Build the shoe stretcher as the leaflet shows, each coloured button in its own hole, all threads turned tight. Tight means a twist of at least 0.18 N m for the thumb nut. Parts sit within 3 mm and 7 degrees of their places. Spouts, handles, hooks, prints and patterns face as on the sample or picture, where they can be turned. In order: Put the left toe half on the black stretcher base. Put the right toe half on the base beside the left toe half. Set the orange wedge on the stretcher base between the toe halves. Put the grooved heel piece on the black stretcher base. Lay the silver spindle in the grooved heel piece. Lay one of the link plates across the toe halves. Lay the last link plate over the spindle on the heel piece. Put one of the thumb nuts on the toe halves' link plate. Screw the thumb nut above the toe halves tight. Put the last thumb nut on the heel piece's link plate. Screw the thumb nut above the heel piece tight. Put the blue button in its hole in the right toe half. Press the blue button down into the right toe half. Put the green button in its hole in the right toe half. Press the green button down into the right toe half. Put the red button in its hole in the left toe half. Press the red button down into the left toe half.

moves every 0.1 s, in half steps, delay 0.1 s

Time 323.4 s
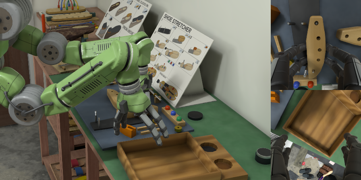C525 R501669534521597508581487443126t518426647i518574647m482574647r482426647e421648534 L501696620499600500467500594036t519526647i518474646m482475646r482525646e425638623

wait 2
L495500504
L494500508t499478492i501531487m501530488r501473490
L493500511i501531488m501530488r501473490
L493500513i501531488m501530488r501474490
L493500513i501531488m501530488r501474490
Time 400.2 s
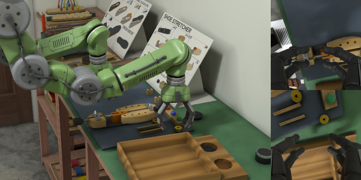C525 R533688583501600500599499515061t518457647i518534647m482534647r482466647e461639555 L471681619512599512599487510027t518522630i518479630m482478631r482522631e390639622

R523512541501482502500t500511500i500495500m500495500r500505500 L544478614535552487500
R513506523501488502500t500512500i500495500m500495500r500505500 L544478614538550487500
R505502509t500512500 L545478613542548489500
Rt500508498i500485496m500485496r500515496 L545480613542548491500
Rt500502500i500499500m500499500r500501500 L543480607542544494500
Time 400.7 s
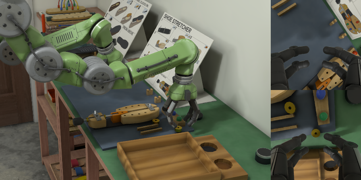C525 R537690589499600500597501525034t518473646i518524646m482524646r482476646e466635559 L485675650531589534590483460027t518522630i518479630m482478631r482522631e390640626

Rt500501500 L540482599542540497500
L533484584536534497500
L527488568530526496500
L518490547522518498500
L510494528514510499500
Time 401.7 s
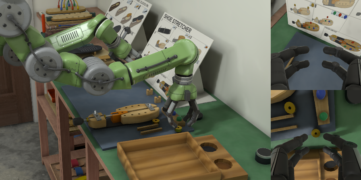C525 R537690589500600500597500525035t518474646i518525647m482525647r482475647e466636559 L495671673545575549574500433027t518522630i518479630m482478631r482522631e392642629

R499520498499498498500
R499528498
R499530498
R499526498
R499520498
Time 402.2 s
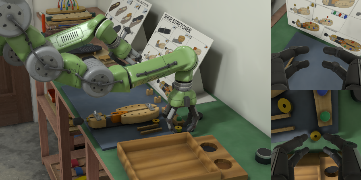C525 R537698589500600499597500525035t518474646i518525647m482525647r482475647e466637558 L495671673545575549574500433027t518522630i518479630m482478631r482522631e392642629

hold
R497502500
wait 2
Rt500502500i500497500m500497500r500503500
Rt500505500i500495500m500495500r500505500
Ri500495500m500495500r500505500
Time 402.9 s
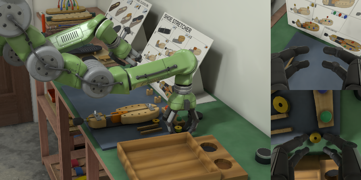C525 R537699589500600500597500525031t518476646i518523647m482523647r482477647e466638558 L495671673545575549574500433027t518522630i518479630m482478631r482522631e392642629

Rt500505500i500494500m500495500r500505500
Rt500505500m500496500r500504500
Rt500503499i500494498m500494498r500506498
Rt500507498i500489496m500489496r500511496
Rt500510496i500482493m500485494r500515494
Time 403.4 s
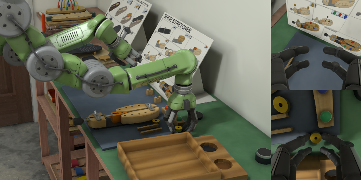C525 R537699589500600499597500525022t518481646i518519646m482515645r482485645e466638558 L494671673545575549574500433027t518522630i518479630m482478631r482522631e392642629

Ri500484494
Rt500512496i500483494m500491497r500509497
hold
hold
R497494500i500484494m500496498r500504498
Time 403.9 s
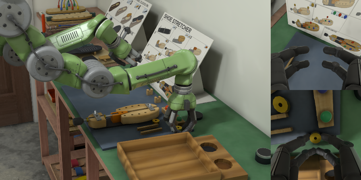C525 R537699589500600499597500525020t518481646i518518646m482506643r482494643e466638558 L495671673545575549574500433027t518522630i518479630m482478631r482522631e392642629

R497480500t500509497i500487496m500498500r500502500
R497466500500496500500t500508498i500489497m500501501r500499501
R492460506500476500500t500506498i500491497m500502501r500498501
R486464511500454500500t500505498i500492498m500504501r500496501
R483474517500438500500t500504498i500494498m500505501r500495501
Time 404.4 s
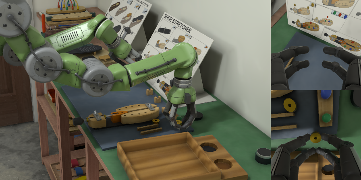C525 R536692590501600500591500542021t518481647i518518647m482508644r482492644e465636559 L495671673545575549574500433027t518522630i518479630m482478631r482522631e392642629

R481484518500426500500t500503499i500495499m500505502r500495502
R478490521498420501500t500504499i500494498m500502501r500498501e492486509 Le503502500
R478492521498420501500t500508498i500489497m500496499r500504499
R478492521501420502500t500512496i500484494m500490496r500510496
R480492519501420502500t500510497i500485495m500492497r500508497
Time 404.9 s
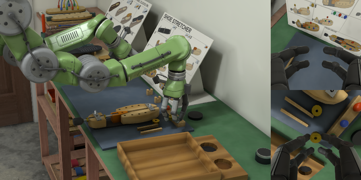C525 R531689595500600499548500588021t518481647i518519647m482510645r482490645e462635560 L494671673545575549574500433027t518522630i518479630m482478631r482522631e392642629

R480490519500422500500t500507497i500489496m500498499r500502499
R480490519500422500500t500505498i500491497m500503501r500497501
R478490521500420500500t500504499i500493498m500505502r500495502
R480490519500420500500t500504499i500495498m500506502r500494502
R480490519500420500500t500503499i500496499
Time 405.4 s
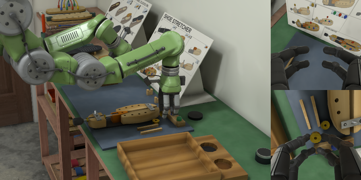C525 R526687601501600500470500595022t518481647i518518647m482511645r482489645e459633562 L494671673545575549574500433027t518522630i518479630m482478631r482522631e392642629

R480490519500420500500i500497499m500504501r500496501
R480490519500420500500i500495498m500501500r500499500
R478490521498420501500t500507498i500491497m500497499r500503499
R478490521500420500500t500509497i500487496m500493497r500507497
R480490519500420500500t500511496i500485495m500490496r500509496
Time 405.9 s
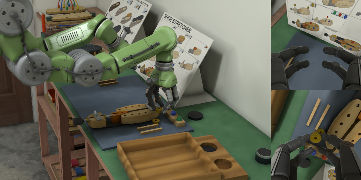C525 R521685606500600500417500556021t518481647i518519647m482512645r482488645e457631564 L494671673545575549574500433027t518522630i518479630m482478631r482522631e392642629

R480492519500420500500t500509496i500486495m500494497r500506497
R480490519500420500500t500508497i500489496m500499500r500501500
R480490519500422500500t500506498i500491497m500502501r500498501
R480490519500422500500
R480490519500420500500
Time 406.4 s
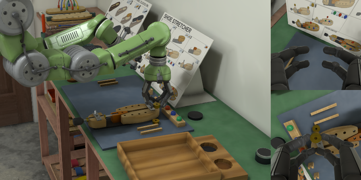C525 R516683612500600500402500478021t518481646i518519647m482508643r482492643e453628566 L494671673545575549574500433027t518522630i518479630m482478631r482522631e392642629

R480490519500420500500m500502501r500499501
R480490519500420500500t500506498r500499501
R478492518500420500500
R478490518500420500500
R480490519500422500500t500505498i500492497m500501500r500499500
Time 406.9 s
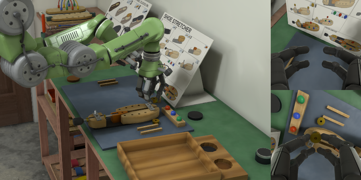C525 R511681617500600500443500418021t518481647i518518647m482510644r482490644e451625568 L494671673545575549574500433027t518522630i518479630m482478631r482522631e392642629

R483494517500430500500i500493498
R486502514500440500500m500502500r500498500
R489514509500460500500t500507498i500491497m500499500r500501500
R493520504500482500500t500510497i500486495m500494498r500506498
R497514500500494500500t500512496i500483494m500491497r500509497
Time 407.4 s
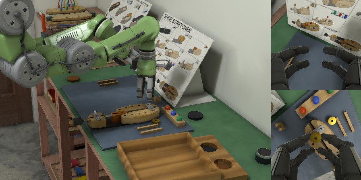C525 R508683621500600500485500401021t518482646i518519647m482509644r482491644e450624569 L494671673545575549574500433027t518522630i518479630m482478631r482522631e392642629

R499504498t500511496i500484494m500493497r500507497
Rt500508498i500488496m500499500r500501500
Rt500506498i500491497m500503501r500497501
Rt500504499i500493498m500505502r500495502
Ri500494499m500505502r500495502
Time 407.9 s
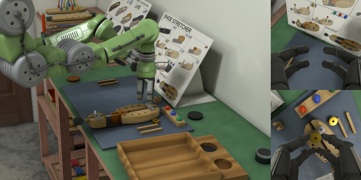C525 R508684621500600500485500401021t518481647i518519647m482509644r482492644e450625569 L494671673545575549574500433027t518522630i518479630m482478631r482522631e392642629

R499500498t500503499i500496499m500506502r500494502
R499504498t500502499i500496499
R499506498i500496499
R497506500m500502500r500498500
R497504500t500505498i500493497m500498499r500502499
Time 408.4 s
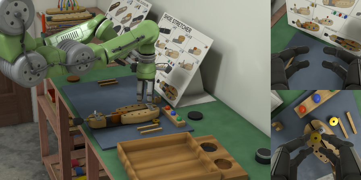C525 R508685621500600500485500401022t518481647i518519647m482514646r482486646e450625569 L494671673545575549574500433027t518522630i518479630m482478631r482522631e392642629

R499502498t500508497i500489496m500494498r500506498
R499502498t500510496i500486494m500490496r500510496
R499504498t500512496i500483494m500489496r500511496
R499504498t500511496i500484494m500493497r500507497
R499504498t500510497i500486495m500497499r500503499
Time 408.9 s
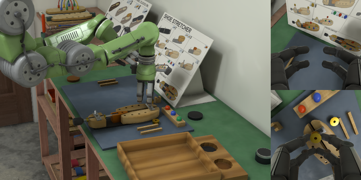C525 R508686621500600500485500401020t518482646i518518647m482506643r482494643e450626569 L494671673545575549574500433027t518522630i518479630m482478631r482522631e392642629

R499504498t500508497i500488496m500500501r500501500
R499506498t500506498i500490497m500502501r500498501
R499504498t500505498i500492498m500504501r500496501
Rt500504498i500494498m500505501r500495501
Rt500503499i500495499m500505502r500495502
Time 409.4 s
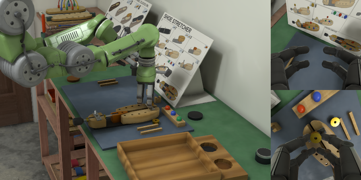C525 R508688621500600500485500401021t518481646i518519647m482510644r482490644e450626569 L494671673545575549574500433027t518522630i518479630m482478631r482522631e392642629

Rt500505499i500493498m500501501r500499501
Rt500509497i500487495m500495498r500505498
R497498500500502500500t500512496i500483494m500490496r500510496
R497498500500508500500t500510497i500485495m500493497r500507497
R498498504502522499500t500508498i500488496m500499500r500501500
R499498506502540499500t500506498i500491497m500503501r500497501
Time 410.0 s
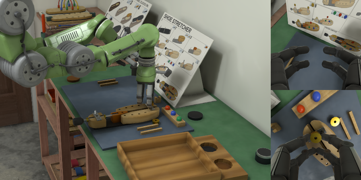C525 R508688621500600500483500401020t518482646i518518647m482507643r482494643e450626570 L494671673545575549574500433027t518522630i518479630m482478631r482522631e392642629

R501498507500562500500t500504499i500493498m500505502r500495502
R504498512500588500500t500503499i500494498m500505502r500494502
R507498512500604500500t500503499i500495499m500505502r500495502
R510498510500608500500t500502499i500496499m500504501r500496501
R513498507500608500500r500497501
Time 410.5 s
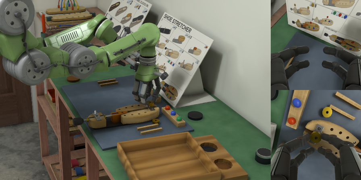C525 R509688624500600500420500440022t518481647i518519647m482512645r482487645e452629572 L494671673545575549574500433027t518522630i518479630m482478631r482522631e392642629

R514498504502608499500i500496499m500502501
R514498501502608499500t500504499i500493498m500499500r500501500
R514498499500610500500t500507498i500488496m500494498r500506498
R513498494500610500500t500508497m500492497r500507497
R514498491502608499500t500507497m500495498r500505498
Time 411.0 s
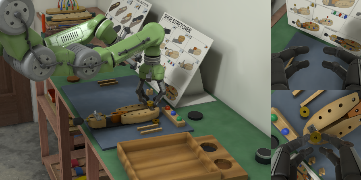C525 R513688624500600500406500535021t518481647i518519647m482512645r482488645e455630574 L494671673545575549574500433027t518522630i518479630m482478631r482522631e392642629

R511498488502608499500t500506498i500492497m500501500r500500499
R509498485500608500500t500504498i500494498m500504501r500497501
R506498485500608500500t500504499r500496502
R502498483500608500500t500506498i500492497m500501500r500499501
R500498482500610500500t500510497i500488496m500495498r500505498
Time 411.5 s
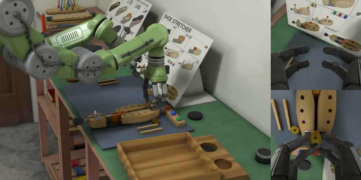C525 R516688621500600500478500598022t518480647i518518647m482512644r482489645e456634572 L494671673545575549574500433027t518522630i518479630m482478631r482522631e392642629

R496498483501610502500t500511496i500485495m500492497r500508497
R492498484500608500500t500511496
R490498485500608500500t500510496i500487495m500497499r500503499
R487498487500608500500t500508498i500490497m500501501r500499501
R484498490500608500500t500506498i500492497m500503501r500497501
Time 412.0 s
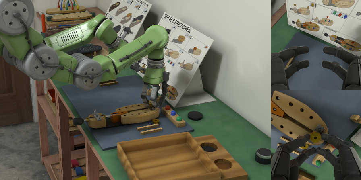C525 R515688617500600500564500577021t518481646i518518647m482507643r482493643e455638570 L494671673545575549574500433027t518522630i518479630m482478631r482522631e392642629

R487498493500584500500t500505499i500494498m500504502r500495502
R492498496500542500500t500504499i500495499m500505502r500495502
Ri500496499m500505502r500495502
Rt500503499
Ri500496499m500503501r500497501
